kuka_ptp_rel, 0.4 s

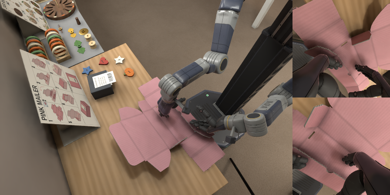R joints -41 44 33 66 -25 -108 6, 452 -22 53, -64 -7 -76, 77 3 -64, 96, tips 15 -12 123, 20 108 123, 3 107 125, -12 107 121, -28 104 102. L joints 12 -5 -5 111 41 -85 96, 412 74 91, 31 -94 -15, -22 -22 95, 93, tips 15 12 123, 20 -94 127, 3 -97 127, -12 -107 122, -28 -104 102. Torso joints 598. Base. Camera 729 247 832, -21 -44 -87, -86 50 -5

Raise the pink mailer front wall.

R: PTP_REL {A1 -0.17, A2 -0.09, A3 -0.02, A4 0.33, A5 0.00, A6 -0.17, A7 0.05}
R: SET_index({index_x 0.6, index_y -1.3, index_z 0.0})
R: SET_middle({middle_x 1.6, middle_y -0.2, middle_z 1.0})
L: PTP_REL {A1 -0.18, A2 -6.49, A3 0.34, A4 5.61, A5 -0.31, A6 5.35, A7 -7.59}
L: GRIP(96.0)
L: SET_index({index_x 0.8, index_y -7.9, index_z -4.8})
L: SET_middle({middle_x 1.9, middle_y -7.5, middle_z -1.4})
SET_base({forward 0.2, left -0.1, turn_left -0.07})
